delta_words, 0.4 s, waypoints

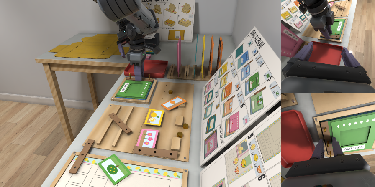R -28 434 873, 0 100 -1, -24 -1 -97, 29. L -60 357 1003, 23 55 -80, -91 40 2, 94. Base. Camera 463, -3 52 86, 100 5 0

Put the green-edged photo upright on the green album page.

R up 28 near 1 tipaway 0 open 37 L right 0 B500500500
